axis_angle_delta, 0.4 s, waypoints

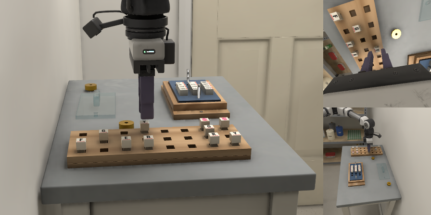R 709 -155 920, 0 -1 -100, -36 -93 1, 24. Base. Camera 1052 552 1168, -44 -84 -30, -88 47 0

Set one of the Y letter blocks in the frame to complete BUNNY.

position: -0.1 0.0 -1.4
base: 0.0 0.0 0.0
